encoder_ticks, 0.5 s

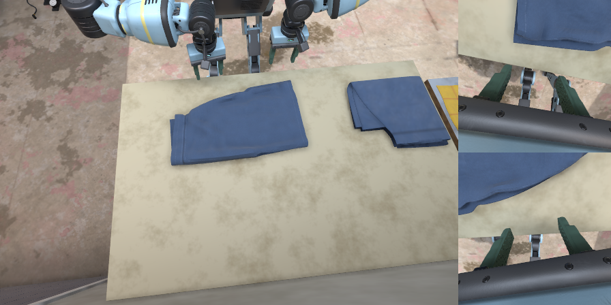R joints 121 39 -89 123 91 -91 74, 409 -133 99, 0 1 -100, 18 -98 -1, 70. L joints 144 36 -114 132 -82 70 -89, 365 132 94, 1 0 -100, 1 -100 0, 69. Torso joints 365. Base. Camera 950 -113 739, -35 3 -94, 9 100 0
3419,2491,1041,3453,3085,1015,2893,70,3683,2456,755,3550,1117,2849,1038,69,365,0,0,2048

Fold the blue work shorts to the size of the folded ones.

3418,2492,1041,3451,3085,1016,2891,70,3682,2454,755,3548,1117,2850,1037,69,365,55,-21,1987
